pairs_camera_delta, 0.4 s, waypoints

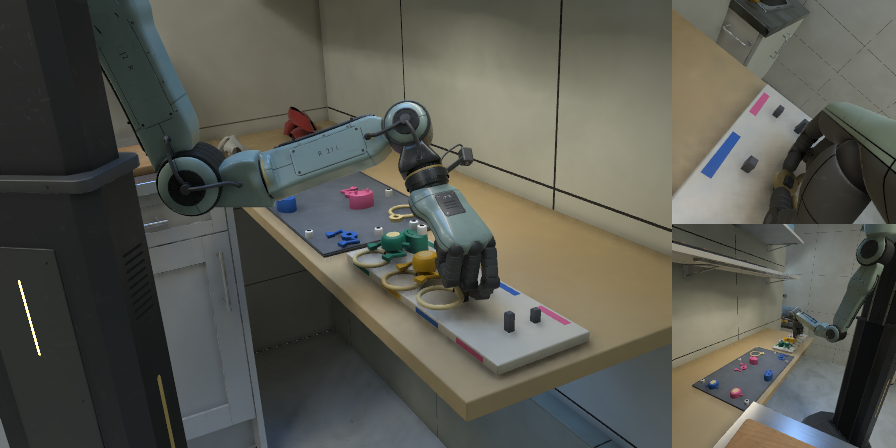R 191 103 983, 6 93 36, 41 31 -86, 11, tips 23 35 129, 24 76 130, 8 54 76, -13 52 67. Base. Camera 493, -8 -93 -36

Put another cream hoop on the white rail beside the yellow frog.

position x=+1 y=+13 z=+5 rotation rx=+0.0 ry=+0.0 rz=-0.1 grip=-11 thumb thumb_x=+1 thumb_y=+10 thumb_z=-4 index index_x=+2 index_y=-9 index_z=-4 middle middle_x=+0 middle_y=+0 middle_z=+0 ring ring_x=+0 ring_y=+0 ring_z=+0 | base forward=+0 left=+0 turn_left=+0.0
